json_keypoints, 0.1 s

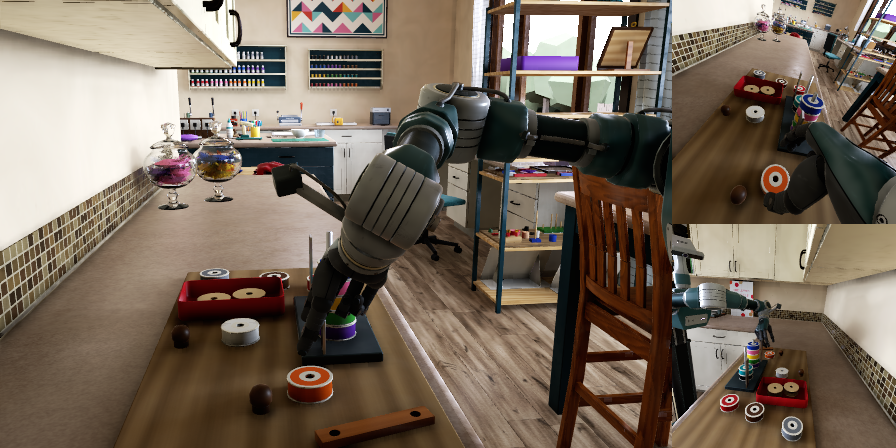R 538 127 97, 40 5 -91, 13 -99 0, 69, tips 15 5 124, 24 89 125, 7 89 125, -10 40 66, -21 39 60. Base. Camera 373 745 366, 21 -95 -22, -98 -21 0
{"arm": {"points": [490.0, 121.2, 207.0, 532.3, 171.6, 97.1, 543.9, 83.2, 97.3], "thumb": [15.1, 4.6, 124.2], "index": [23.6, 88.6, 125.4], "middle": [6.6, 89.0, 125.0], "ring": [-9.5, 40.4, 65.8], "little": [-21.4, 38.9, 59.8]}, "base": [0.0, 0.0, 0.000]}

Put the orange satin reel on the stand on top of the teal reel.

{"arm": {"points": [490.2, 120.8, 179.5, 532.7, 170.9, 69.6, 543.7, 82.4, 69.7], "thumb": [15.3, 4.5, 124.2], "index": [23.9, 88.1, 125.3], "middle": [6.6, 88.5, 125.0], "ring": [-9.6, 40.5, 65.7], "little": [-21.2, 38.9, 59.8]}}
